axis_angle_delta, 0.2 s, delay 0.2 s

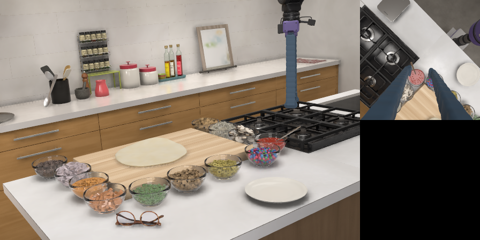R 747 -268 226, -1 1 -100, -61 79 1, 84. Camera -401 1040 602, 81 -54 -25, -57 -82 -7

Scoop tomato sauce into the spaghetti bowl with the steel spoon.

position: 2.3 -4.1 -6.4; rotation: -0.04 -0.05 1.00 18.8; gripper: 6.0
